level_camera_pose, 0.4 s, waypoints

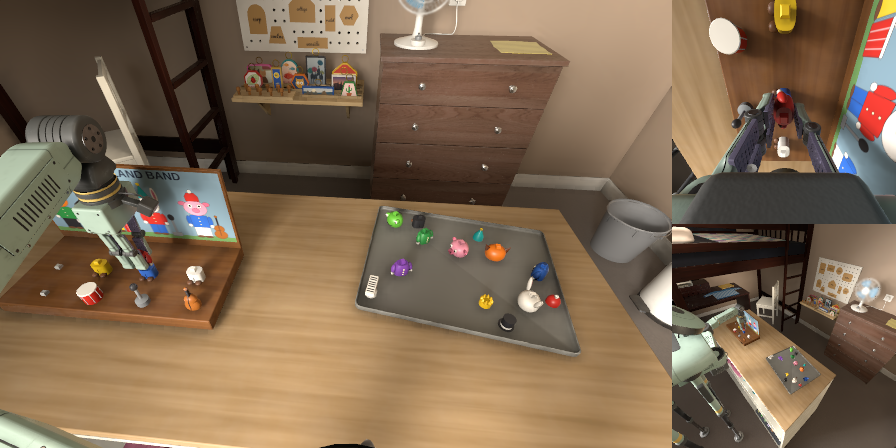R -387 468 431, 0 100 0, 9 0 100, 24. Base. Head 5 42. Camera 1353, 0 67 74, 100 0 0
R403617358500600500509500600024 B500500500 E500500

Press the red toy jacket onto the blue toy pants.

R403621358500600500509500600015 E504500
